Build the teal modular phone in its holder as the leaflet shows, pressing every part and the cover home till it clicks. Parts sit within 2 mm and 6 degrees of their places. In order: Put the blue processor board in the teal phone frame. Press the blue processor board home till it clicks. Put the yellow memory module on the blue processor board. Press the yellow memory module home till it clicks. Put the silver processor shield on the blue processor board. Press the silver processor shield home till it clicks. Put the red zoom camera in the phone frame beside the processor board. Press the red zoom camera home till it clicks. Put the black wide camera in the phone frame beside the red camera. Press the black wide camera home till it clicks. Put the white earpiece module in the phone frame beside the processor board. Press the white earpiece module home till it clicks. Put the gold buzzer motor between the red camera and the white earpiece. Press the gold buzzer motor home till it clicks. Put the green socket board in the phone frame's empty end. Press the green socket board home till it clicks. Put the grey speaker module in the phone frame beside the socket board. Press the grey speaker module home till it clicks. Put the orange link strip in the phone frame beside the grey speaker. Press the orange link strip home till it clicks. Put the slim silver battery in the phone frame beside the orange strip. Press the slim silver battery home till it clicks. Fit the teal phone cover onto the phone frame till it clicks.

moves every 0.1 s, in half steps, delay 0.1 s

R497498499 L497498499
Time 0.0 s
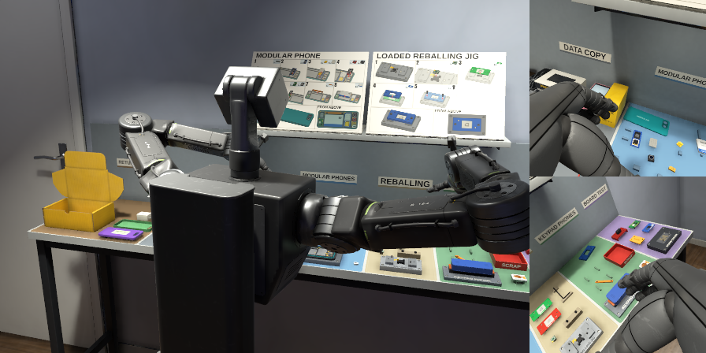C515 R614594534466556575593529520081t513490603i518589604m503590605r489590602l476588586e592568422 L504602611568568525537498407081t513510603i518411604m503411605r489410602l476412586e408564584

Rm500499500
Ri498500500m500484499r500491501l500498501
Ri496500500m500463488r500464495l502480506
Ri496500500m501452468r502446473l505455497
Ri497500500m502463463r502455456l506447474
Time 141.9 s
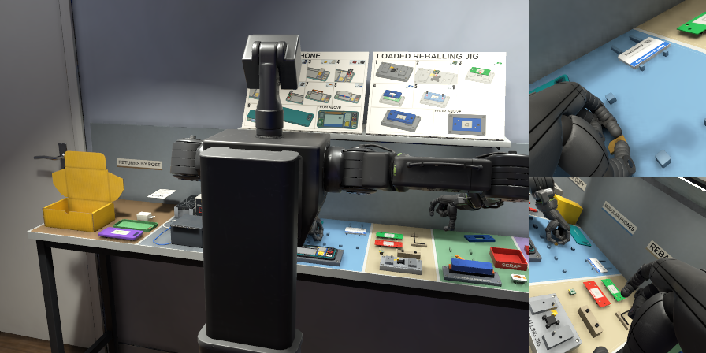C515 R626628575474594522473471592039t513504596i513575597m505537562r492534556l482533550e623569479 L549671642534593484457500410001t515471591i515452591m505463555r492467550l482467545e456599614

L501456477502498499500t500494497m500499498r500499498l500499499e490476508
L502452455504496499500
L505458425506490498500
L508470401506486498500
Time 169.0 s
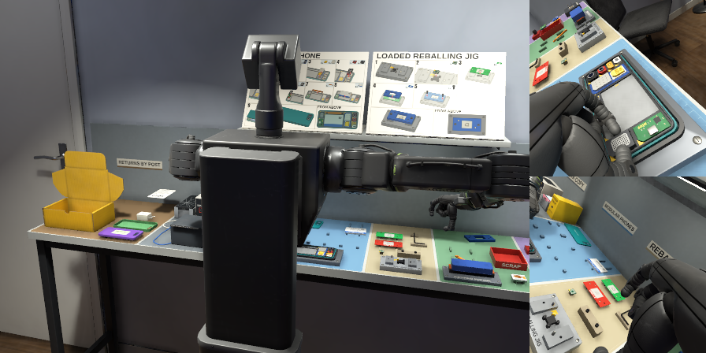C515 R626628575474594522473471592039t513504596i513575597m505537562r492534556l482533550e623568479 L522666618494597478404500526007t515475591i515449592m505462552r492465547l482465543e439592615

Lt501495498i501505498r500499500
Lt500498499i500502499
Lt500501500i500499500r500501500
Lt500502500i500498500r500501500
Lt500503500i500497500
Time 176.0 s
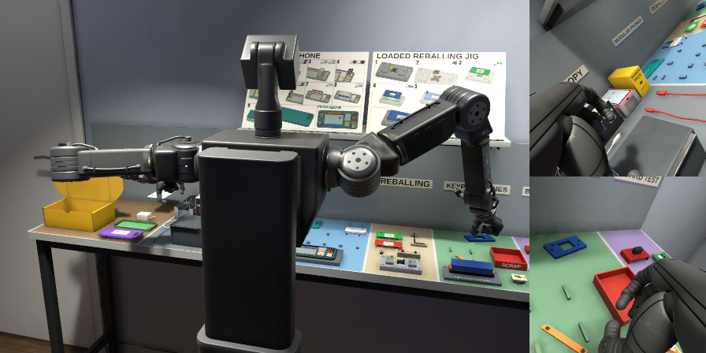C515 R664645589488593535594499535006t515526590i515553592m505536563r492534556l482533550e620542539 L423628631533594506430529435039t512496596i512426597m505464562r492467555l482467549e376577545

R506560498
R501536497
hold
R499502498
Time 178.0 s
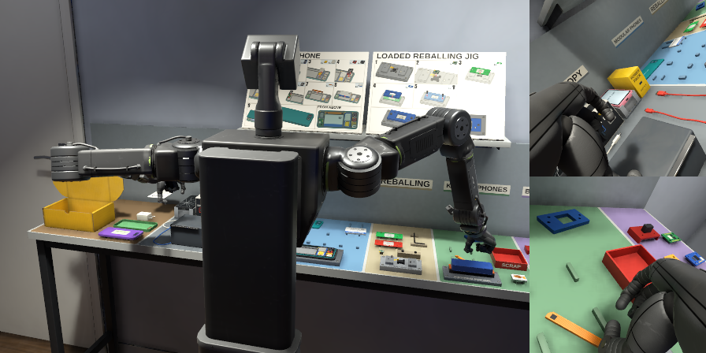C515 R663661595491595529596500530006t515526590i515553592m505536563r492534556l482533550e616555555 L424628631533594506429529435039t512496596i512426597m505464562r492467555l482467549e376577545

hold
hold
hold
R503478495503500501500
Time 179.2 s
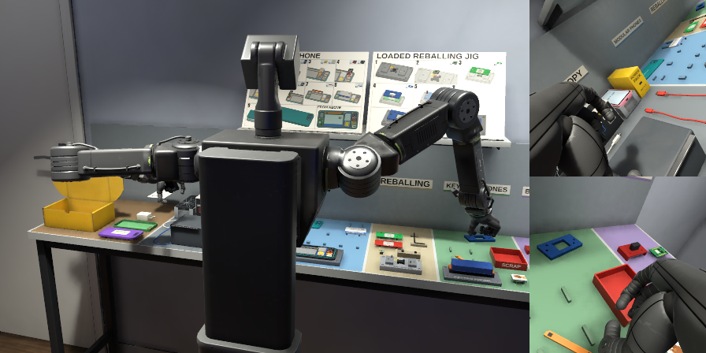C515 R663645592489593536596500529006t515526590i515553592m505536563r492534556l482533550e616541544 L424628631533594506429529435039t512496596i512426597m505464562r492467555l482467549e376577545

hold
hold
R497500497501500502500
R489506497501496508500
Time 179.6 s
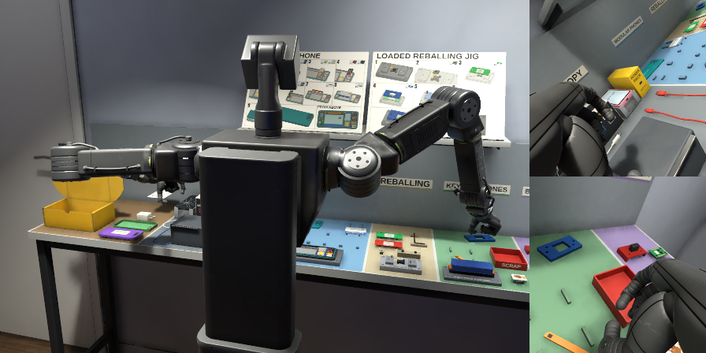C515 R663644592489593536596500529006t515526590i515553592m505536563r492534556l482533550e617541544 L424628631533594506429529435039t512496596i512426597m505464562r492467555l482467549e376577545

R477512495499492517500e519508469
R465518495500486525500e529516446
R453520492501480529500e538526424
R445520493502476531500
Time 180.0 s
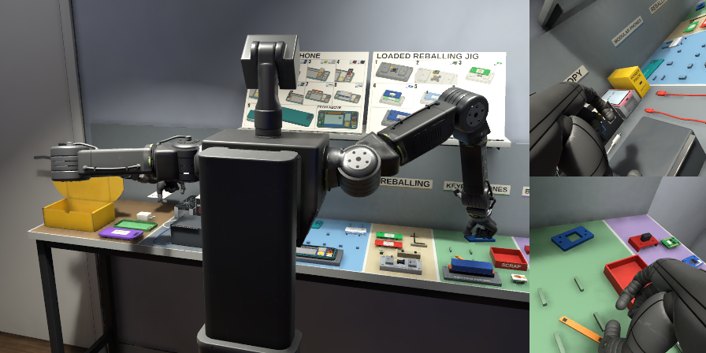C515 R659646591479591535594509533006t515526590i515553592m505536563r492534556l482533550e619542539 L424628631533594506429529435039t512496596i512426597m505464562r492467555l482467549e376577545

R445516493501472529500
R449512493501470523500e544578376
R463508495502472514500e536596377
R483506499503478501500e526620378
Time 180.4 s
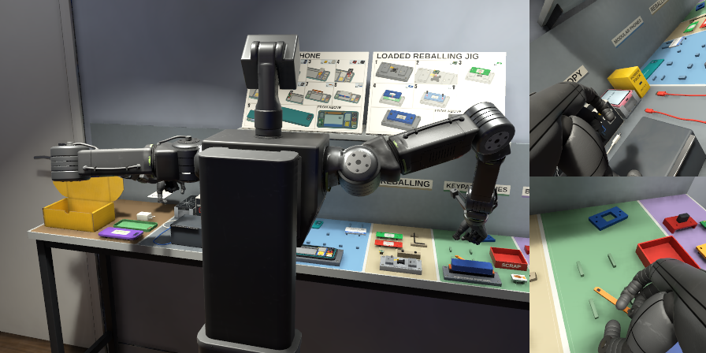C515 R648649590457585529583525550006t515526590i515553592m505536563r492534556l482533550e627550521 L424628631533594506429529435039t512496596i512426597m505464562r492467555l482467549e376577545

R503504503501486491500e514632394
R525504505502496480500e499644412
R544502505502508474500e487646435
R556500505503520472500e477644455
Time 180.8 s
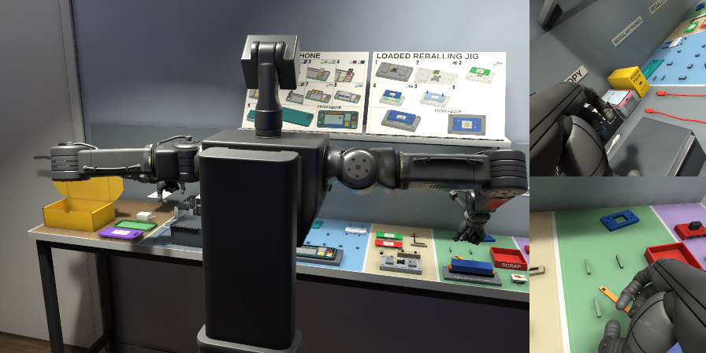C515 R649650590460588527580520556006t515526590i515553592m505536563r492534556l482533550e630572501 L424628631533594506429529435039t512496596i512426597m505464562r492467555l482467549e376577545

R563498500503530472500e470632474
R561498495503534476500e468614487
R552498492502534480500e468598498
R541498489501530485500e472576505
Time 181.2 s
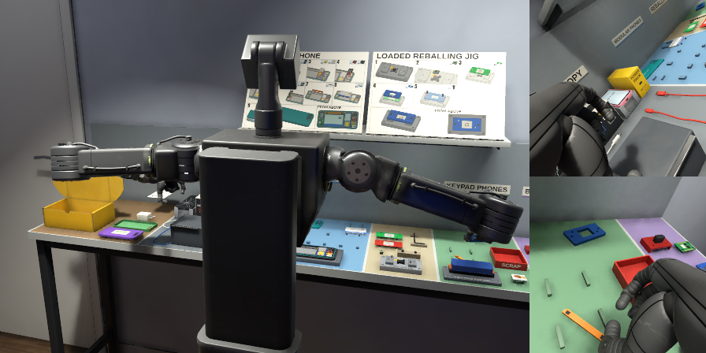C515 R661650591479592533591506541006t515526590i515553592m505536563r492534556l482533550e626596495 L424628631533594506429529435039t512496596i512426597m505464562r492467555l482467549e376577545

R529500491501522489500e478552505
R516500493500512494500e489528504
hold
R501500497499502498500
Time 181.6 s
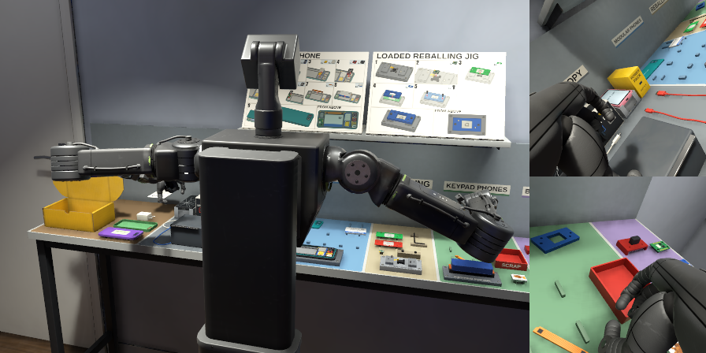C515 R666650590488593536595501530006t515526590i515553592m505536563r492534556l482533550e622606496 L424628631533594506429529435039t512496596i512426597m505464562r492467555l482467549e376577545

R499498498
hold
hold
R497504503495500497500
R496508508488500495500
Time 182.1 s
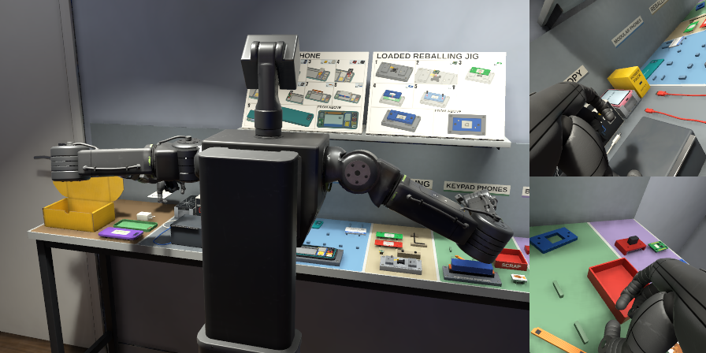C515 R666650590489593536596500529006t515526590i515553592m505536563r492534556l482533550e622607496 L424628631533594506429529435039t512496596i512426597m505464562r492467555l482467549e376577545

R494512513484500495500
R494514515479500494500
R494522513484500495500
R496528508488500495500
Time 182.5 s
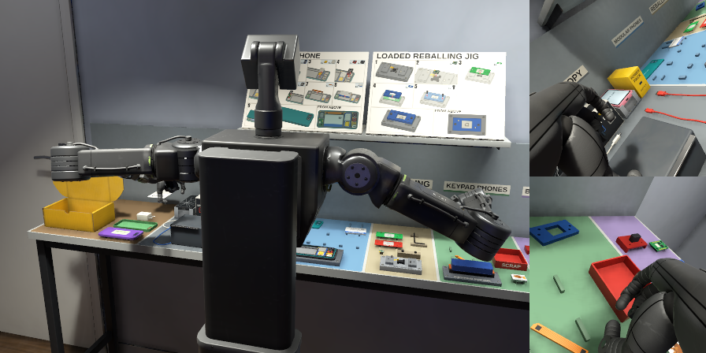C515 R665653592492596527596500529006t515526590i515553592m505536563r492534556l482533550e622607501 L424628631533594506429529435039t512496596i512426597m505464562r492467555l482467549e376577545

R497522503
hold
R499502498
hold
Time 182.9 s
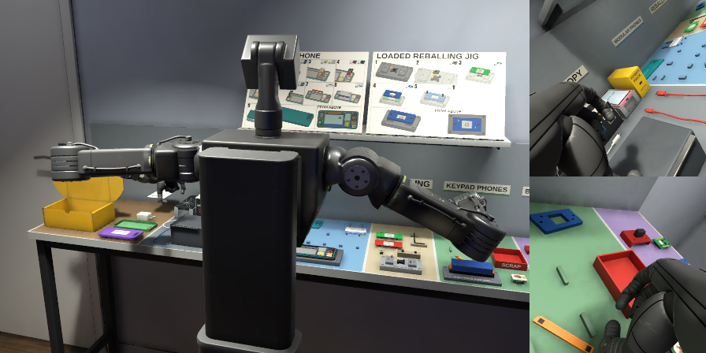C515 R665656593494597522596500529006t515526590i515553592m505536563r492534556l482533550e622610504 L424628631533594506429529435039t512496596i512426597m505464562r492467555l482467549e376577545

hold
R492510507
R485524518
R478538528 L499500498
R474544531
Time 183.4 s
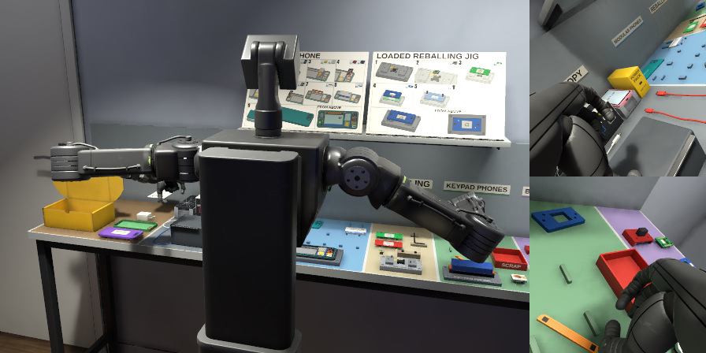C515 R664658594494597522596500529006t515526590i515553592m505536563r492534556l482533550e621611505 L424628631533594506429529435039t512496596i512426597m505464562r492467555l482467549e376577545

R476546529
R480546521
R487542513
R495532504
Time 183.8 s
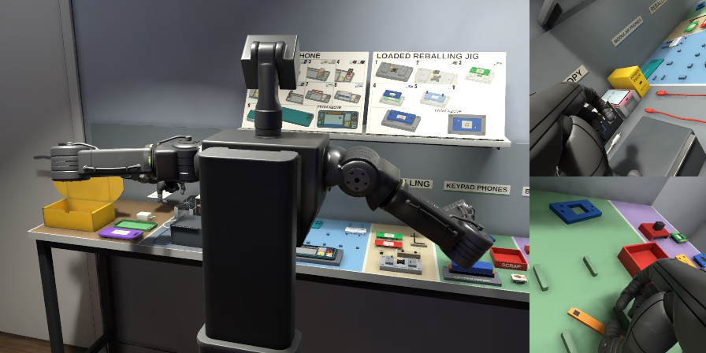C515 R660667600493597522596500529006t515526590i515553592m505536563r492534556l482533550e618618510 L424628631533594506429529435039t512496596i512426597m505464562r492467555l482467549e376577545

R498520501
R499508498
hold
hold
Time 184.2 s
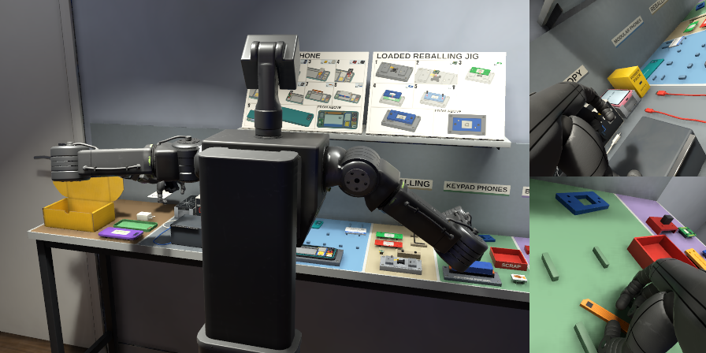C515 R659671601494597522596500529006t515526590i515553592m505536563r492534556l482533550e616620512 L424628631533594506429529435039t512496596i512426597m505464562r492467555l482467549e376577545

Rt500504500i500495500
hold
hold
Rt500503500i501495500
Ri501495500
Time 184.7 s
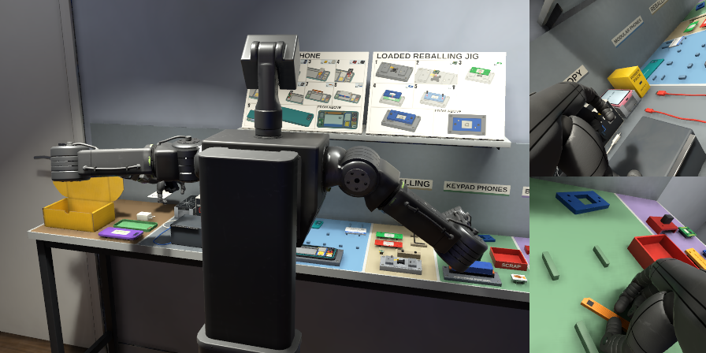C515 R659671600494597522596500529001t515529590i515549592m506536562r492534556l482533550e616620512 L424628631533594506429529435039t512496596i512426597m505464562r492467555l482467549e376577545

Rt500503500i501495500
Rt500500499i500498499
Rt500503497i500496497m500500498r500500498l500500498
Rt501505496i501495496m500500497l501500498
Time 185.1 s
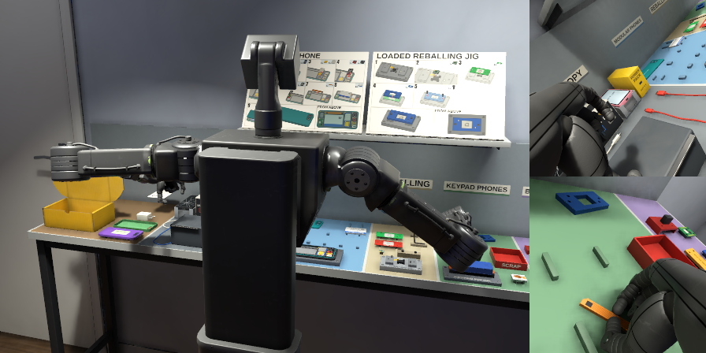C515 R659671600494597522596500529000t515530591i516547593m506536563r492534556l482533550e616620512 L424628631533594506429529435039t512496596i512426597m505464562r492467555l482467549e376577545

Rr500500497
Rt501508497i501494497m500500497l501500498
Rm500500497r500500498
Rr500500498l500500498
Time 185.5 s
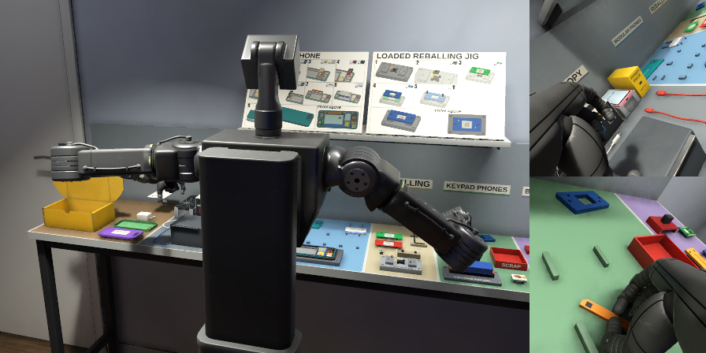C515 R659671600494597522596500529000t515529590i516546592m506536559r492534553l483533548e616620512 L424628631533594506429529435039t512496596i512426597m505464562r492467555l482467549e376577545

Rt501507497m500500497r500500498l500500498
hold
Rm500500497r500500498l500500498
R499492498
R499478498
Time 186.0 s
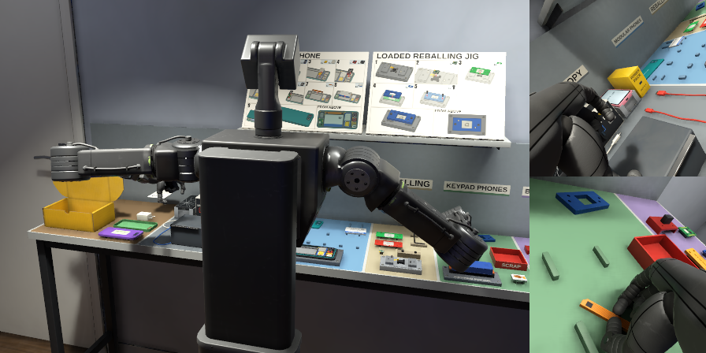C515 R659671600494597522596500529000t514530591i515546592m506537555r492533550l482533545e616620512 L424628631533594506429529435039t512496596i512426597m505464562r492467555l482467549e376577545

R492462502500498500500m500501498r500501498l500501499
R477448507500496500500
R454446521500490500500
R431454539500482500500e505494515
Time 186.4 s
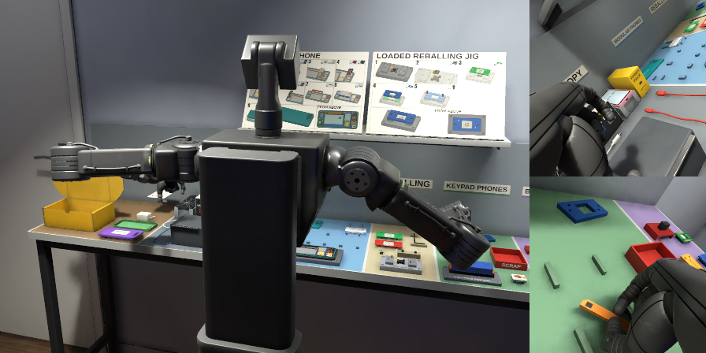C515 R658666601494597522595500530000t514529591i515546592m506537553r492534548l482534544e617618511 L424628631533594506429529435039t512496596i512426597m505464562r492467555l482467549e376577545

R411468556500476500500
R398480567500472500500
R391488573500468500500
R389490574501468502500
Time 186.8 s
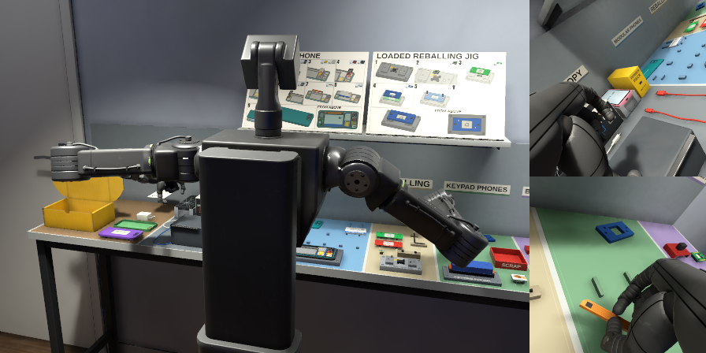C515 R643659610491597521591499542000t514529591i515546592m506538553r492534548l482534544e617619515 L424628631533594506429529435039t512496596i512426597m505464562r492467555l482467549e376577545

R389492572501466502500
R388494568501468502500
R384494559500468500500
R379494548500468500500r500501499l500501499e474516544
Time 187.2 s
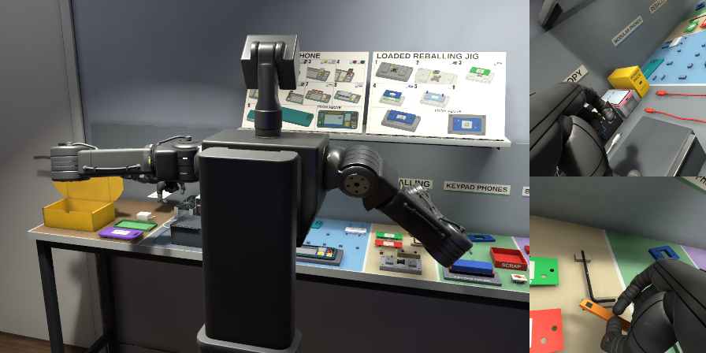C515 R623658623487598518581500559000t514529591i515546592m506538553r492534548l482534544e612623525 L424628631533594506429529435039t512496596i512426597m505464562r492467555l482467549e376577545

R374496533502468499500
R371498517503468501500
R368500501501468502500
R369500486501470502500
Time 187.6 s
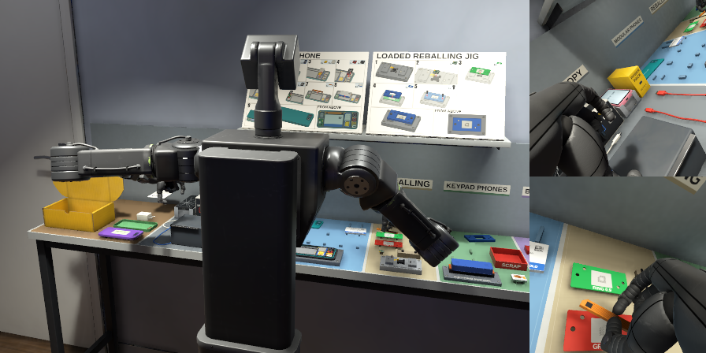C515 R601657630484598515568499574000t514530591i515546592m506538553r492535547l482535543e607627532 L424628631533594506429529435039t512496596i512426597m505464562r492467555l482467549e376577545

R371500477501472502500
R371500471501474502500
R372502468500474500500e471520507
R372502468498474501500
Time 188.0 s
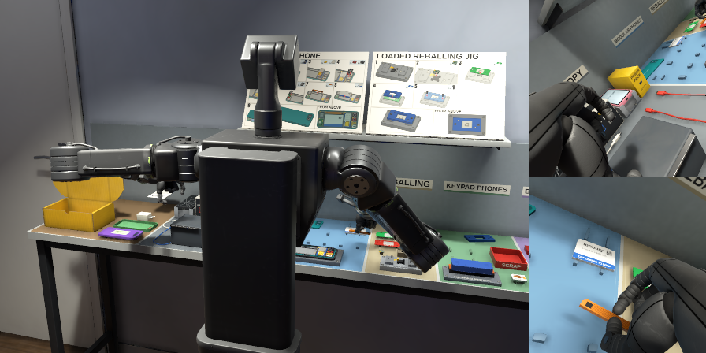C515 R577658627482597513554499584000t514530591i515546592m506538553r492535547l482535543e602631533 L424628631533594506429529435039t512496596i512426597m505464562r492467555l482467549e376577545

R372502468499474503500
R374502469499474503500e467516521
R381506471501476502500e483502531
R393508474500478500500e492490539
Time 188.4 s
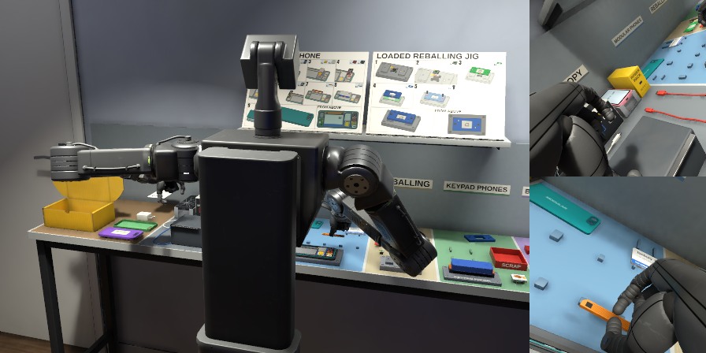C515 R554658622480598509539500592000t514529591i515546592m506538553r492535547l482535543e595635535 L424628631533594506429529435039t512496596i512426597m505464562r492467555l482467549e376577545

R411514478500482500500e490492535
R432522486501488502500e482502523
R456522493
hold
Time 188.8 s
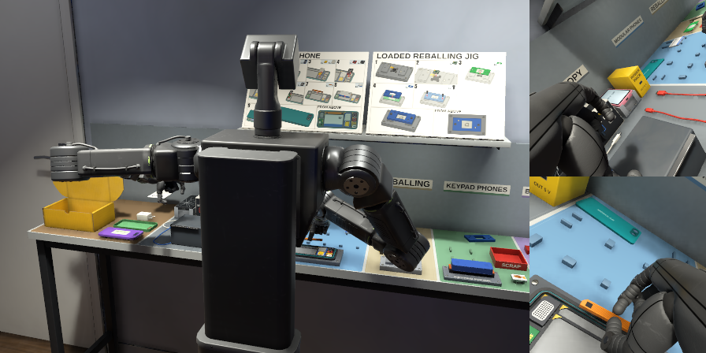C515 R536661618479598507529499596000t514530591i515546592m506538553r492535547l482535543e593634541 L424628631533594506429529435039t512496596i512426597m505464562r492467555l482467549e376577545

R493504498500498500500
R501500497
hold
hold
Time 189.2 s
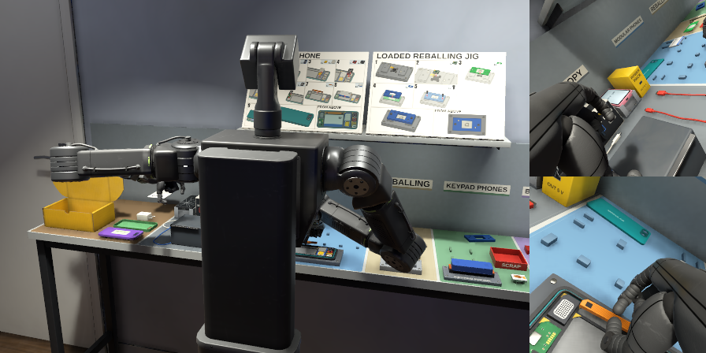C515 R533663618479598507527499596000t514530591i515546592m506538553r492535547l482535543e592635542 L424628631533594506429529435039t512496596i512426597m505464562r492467555l482467549e376577545

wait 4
R503502497500502500500
R505506496500506500500
R506510498
R504512499500506500500
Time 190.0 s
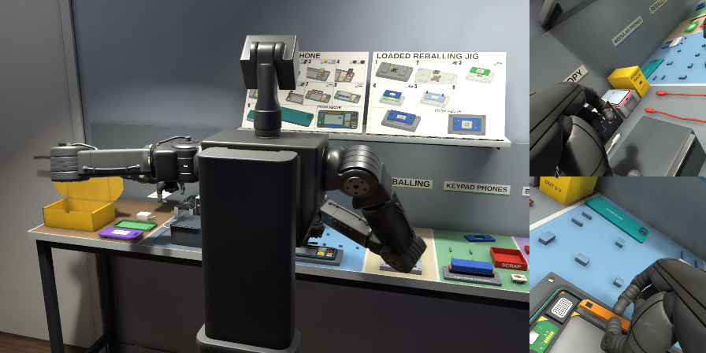C515 R534663618479598507529499596000t514530591i515546592m506538553r492535547l482535543e592635541 L424628631533594506429529435039t512496596i512426597m505464562r492467555l482467549e376577545

R501514497
R501512497
hold
hold
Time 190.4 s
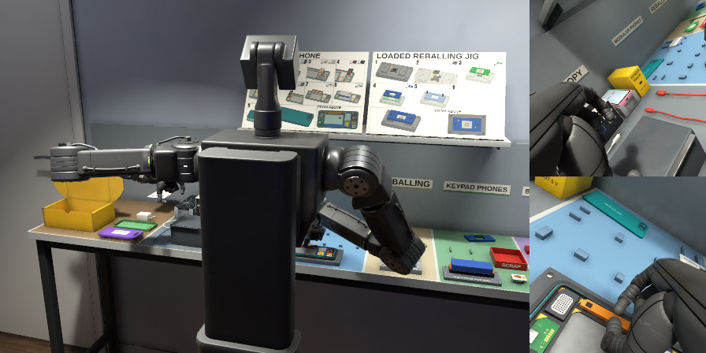C515 R534666618479598507531500595000t514530591i515546592m506538553r492535547l482535543e591636540 L424628631533594506429529435039t512496596i512426597m505464562r492467555l482467549e376577545

hold
Rt501505497i501495497r500501500
Rt500502499i500498499
Rt500499500i500501500r500499500
Rt500498500i500502500r500499500
Rt500497500i500503500
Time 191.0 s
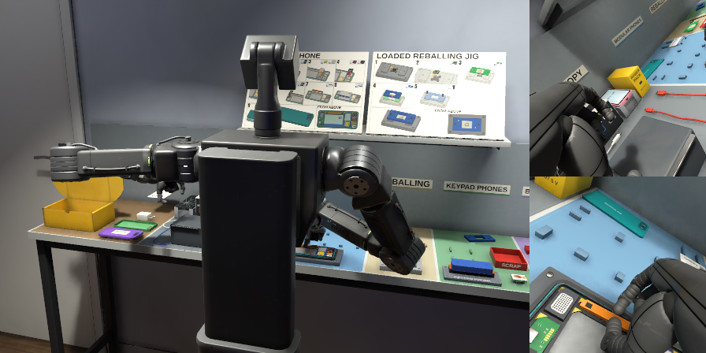C515 R534666618479598507531500595000t514529591i515547592m506538553r492535547l482535543e591636540 L424628631533594506429529435039t512496596i512426597m505464562r492467555l482467549e376577545

Rt500497500i499505500m500499503r500500502l500499502
Rt500499500m500500505r500499503l500499503
Rm500500505l500499502
Rm500500505r500498503l500500501
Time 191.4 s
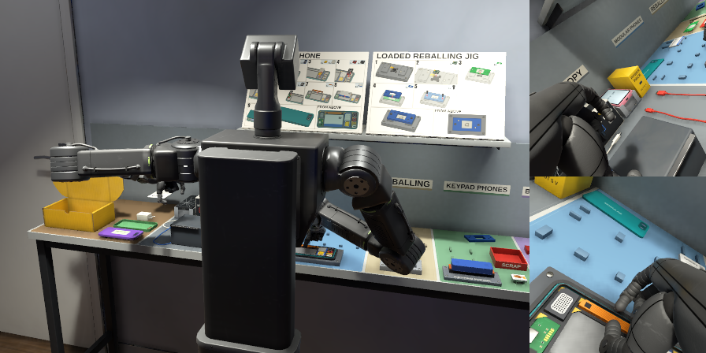C515 R534666618479598507531499595005t514527591i515551592m506537556r492534549l482534545e591636540 L424628631533594506429529435039t512496596i512426597m505464562r492467555l482467549e376577545

Rm500499504l500500501
Rm500499504r499501504l501498503
Rr499501504l501499505
Rl501499503
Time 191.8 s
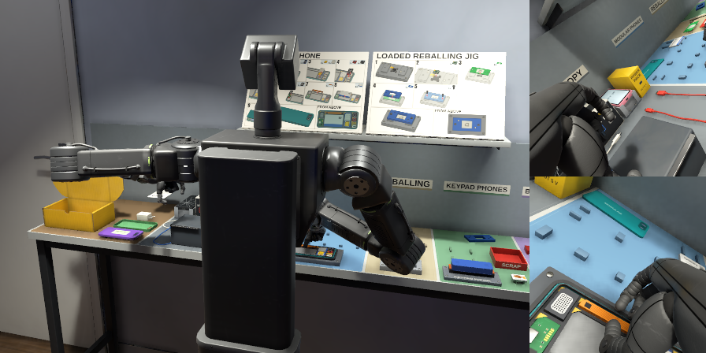C515 R534666618479598507531499595005t514527591i515552592m506536561r492533553l482533547e591636540 L424628631533594506429529435039t512496596i512426597m505464562r492467555l482467549e376577545

Rr500500502
R501498497t500497500i500502499l500500501
R501492497t499492500i499508499
R501486497t499487501i498513500
R501480497501500502500t498485502i498517502e514482517
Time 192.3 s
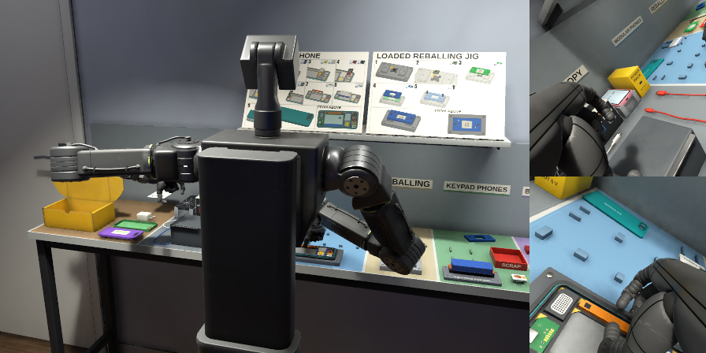C515 R534665618479598507531500595011t514522591i514556591m506536562r492534556l482533550e591636540 L424628631533594506429529435039t512496596i512426597m505464562r492467555l482467549e376577545

R499478496t499484506i499516506e526468527
R494480489497498503500t499489505e541448541
R496488480492498502500i500505503e547436548
R495494472489498504500e543440543
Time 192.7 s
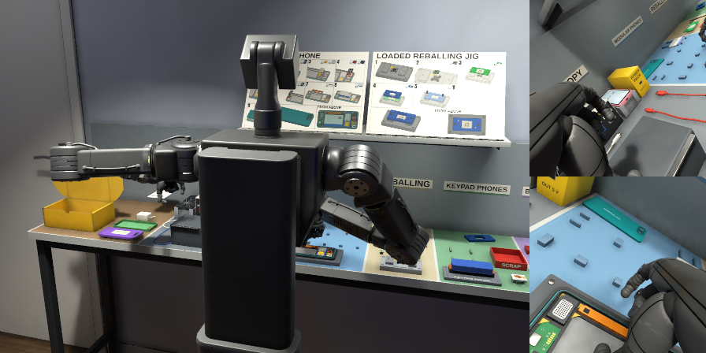C515 R533662617478597506531500595037t513506596i513574597m506536562r492534556l482533550e595631544 L424628631533594506429529435039t512496596i512426597m505464562r492467555l482467549e376577545

R496498468487498504500t500499500e533450531
R494498468489498504500e522464522
R493498473489496504500e514472517
R495502478e510480511
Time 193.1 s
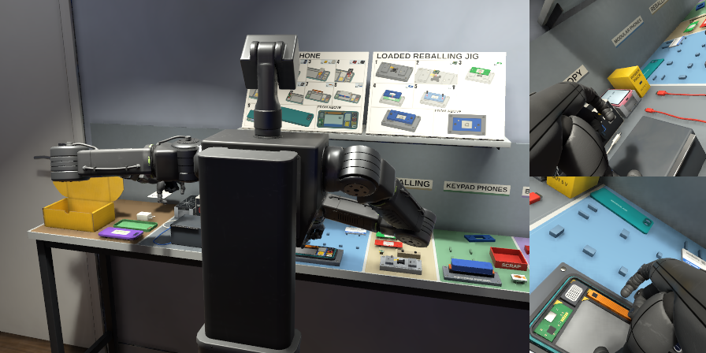C515 R532661612476597500529507595039t513504596i513575597m506536562r492534556l482533550e601622550 L424628631533594506429529435039t512496596i512426597m505464562r492467555l482467549e376577545

R497504484494498502500e508484510
R499504490496500501500
hold
hold
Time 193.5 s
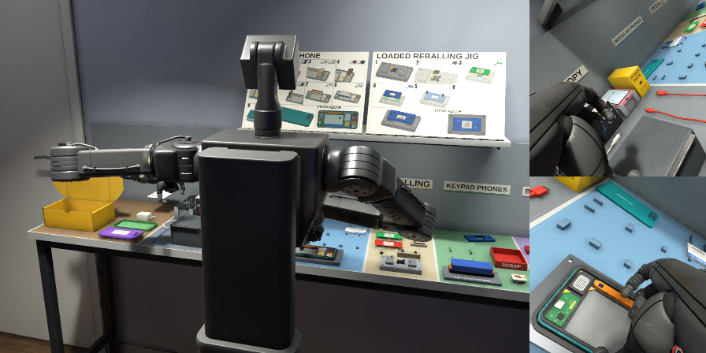C515 R531662609475597496528511595039t513504596i513575597m506536562r492534556l482533550e603619552 L424628631533594506429529435039t512496596i512426597m505464562r492467555l482467549e376577545

R503498495e503492503
R504496494e508486504
R504496494
R503496497
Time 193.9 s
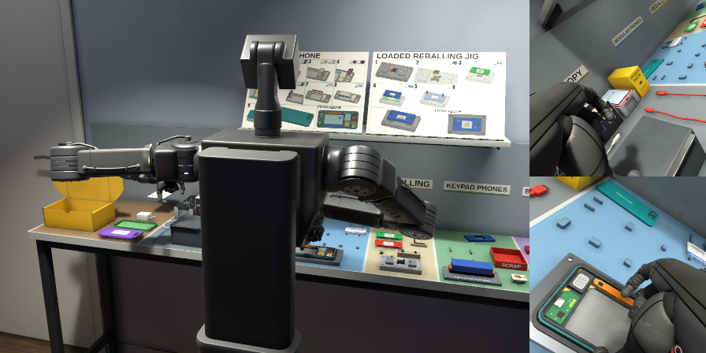C515 R532662609475597496529511595039t513504596i513575597m506536562r492534556l482533550e604618552 L424628631533594506429529435039t512496596i512426597m505464562r492467555l482467549e376577545

hold
hold
R501506497
R501512497e502494506
R501512497
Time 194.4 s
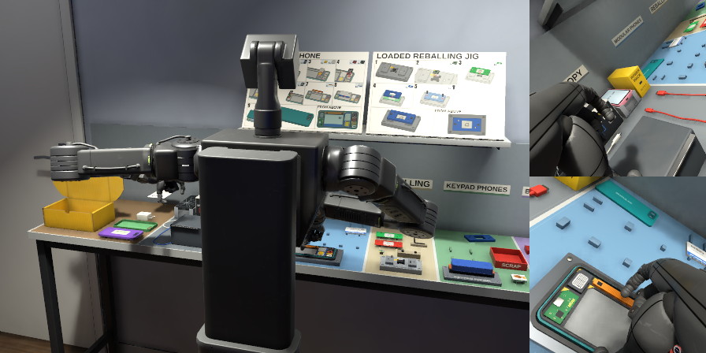C515 R532662609475597496529512595039t513504596i513575597m506536562r492534556l482533550e604617553 L424628631533594506429529435039t512496596i512426597m505464562r492467555l482467549e376577545

hold
hold
hold
R497500499
R496500501e498490513
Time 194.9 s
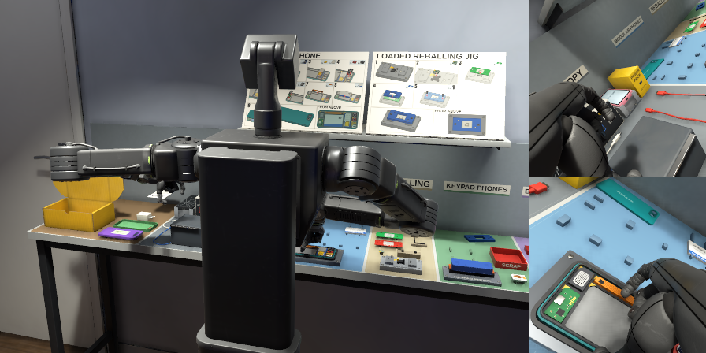C515 R532663609475597496529511595039t513504596i513574597m506536562r492534556l482533550e604617553 L424628631533594506429529435039t512496596i512426597m505464562r492467555l482467549e376577545

R494500502e497486518
R494500502e498484520
R494500502e499486515
R497498499e501484515
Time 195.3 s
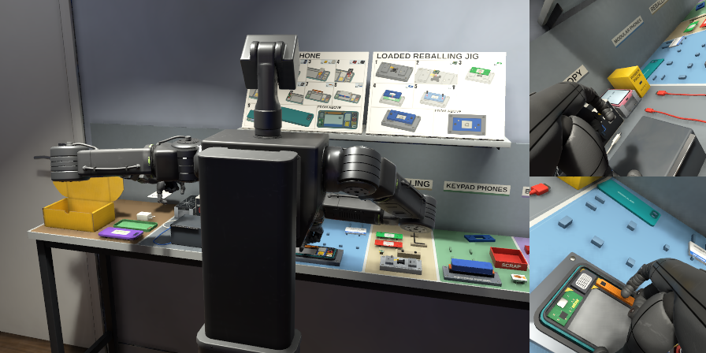C515 R531663610475597496529511595039t513504596i512574597m506536562r492534556l482533550e604615556 L424628631533594506429529435039t512496596i512426597m505464562r492467555l482467549e376577545

R499492498i500501501e502480514
R501486497e504478513
R501486497
R501492497
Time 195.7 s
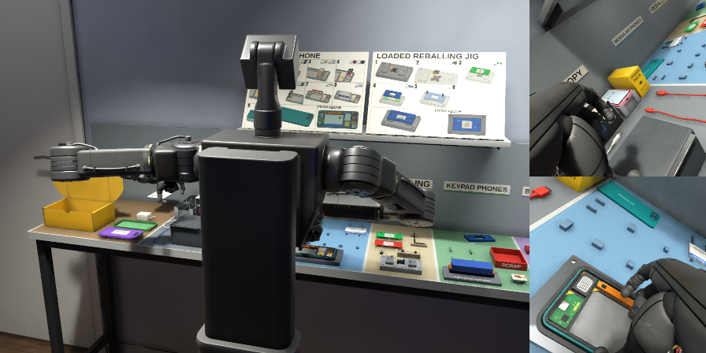C515 R530662610475597496529511595039t513504596i512575598m506536562r492534556l482533550e604612558 L424628631533594506429529435039t512496596i512426597m505464562r492467555l482467549e376577545

Ri500499499
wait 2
R503494497
R507492496e506484506
R507498496e507480508
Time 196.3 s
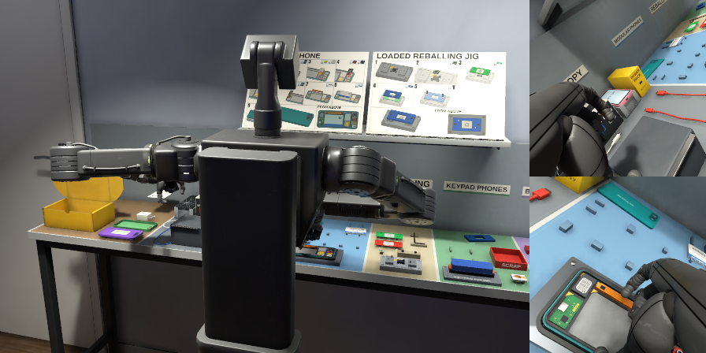C515 R531661610475597496529511595039t513504596i512574597m506536562r492534556l482533550e605611558 L424628631533594506429529435039t512496596i512426597m505464562r492467555l482467549e376577545

R505506496e504484507
R503506497e501492504
R503504497
hold
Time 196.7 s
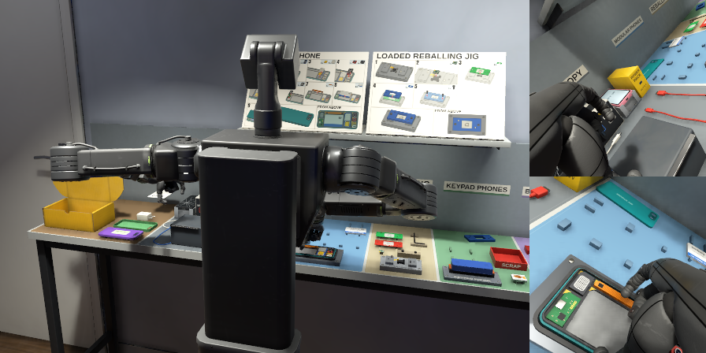C515 R531662609475597496529511595039t513504596i512574597m506536562r492534556l482533550e606608559 L424628631533594506429529435039t512496596i512426597m505464562r492467555l482467549e376577545

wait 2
R501504497
R499510498
R499516498
R499516498
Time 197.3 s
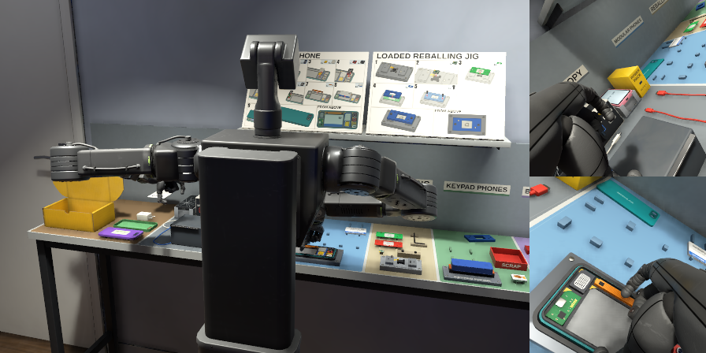C515 R531663609475597496528512595039t513504596i512574597m506536562r492534556l482533550e606608559 L424628631533594506429529435039t512496596i512426597m505464562r492467555l482467549e376577545

R501516497
R501518496i500501501
hold
Ri500502503
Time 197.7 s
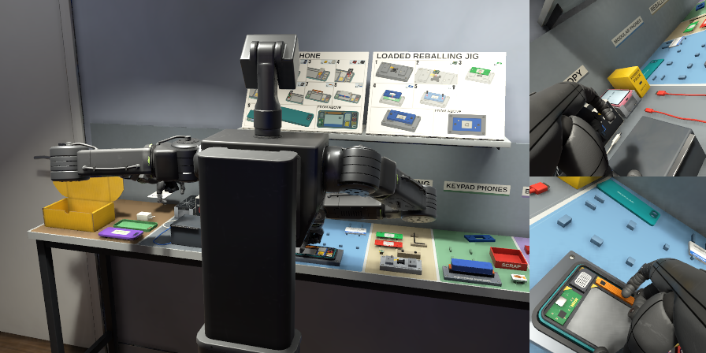C515 R531664610476597497529510595038t512504596i513573595m506536562r492534556l482533550e605609559 L424628631533594506429529435039t512496596i512426597m505464562r492467555l482467549e376577545

hold
hold
R501492497t500501498i500501501
R504470501e509468514
R521448514500500500500e520444517
